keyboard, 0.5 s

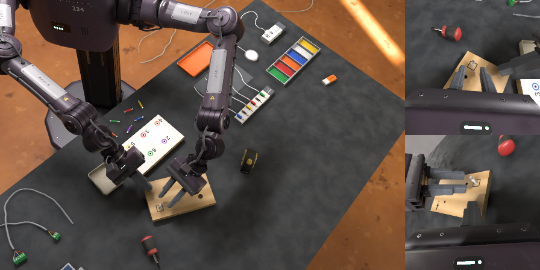R -5 1144 472, 70 59 -40, -70 48 -53, 0. L 54 1136 433, -51 71 -49, -70 0 72, 30. Camera 1185, 12 86 50, 99 -14 0

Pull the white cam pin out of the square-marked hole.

R> a4 f25 w7 i2 j2 L> a10 f14 s9
